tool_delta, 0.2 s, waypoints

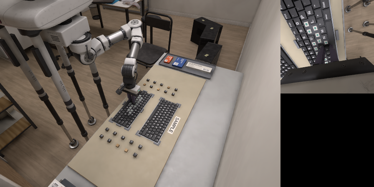R -91 777 719, 0 100 0, -86 0 51, 17. Base. Camera 807, -4 71 70, 100 5 0

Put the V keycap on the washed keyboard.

R500500500500500500515
